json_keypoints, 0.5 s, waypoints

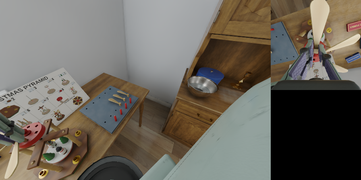R 517 199 308, -2 -4 -100, -14 99 -3, 12. Base. Head -35 43. Camera 224 -47 597, 60 -42 -68, -57 -82 0
{"arm": {"points": [518.6, 203.4, 428.4, 518.9, 183.2, 309.0, 514.4, 215.1, 307.9]}, "base": [0.0, 0.0, 0.000], "head": [-0.605, 0.751]}

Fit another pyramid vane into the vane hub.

{"arm": {"points": [518.6, 203.5, 420.4, 518.7, 184.6, 301.0, 514.6, 213.7, 300.0]}, "base": [-0.4, -0.1, 0.000]}
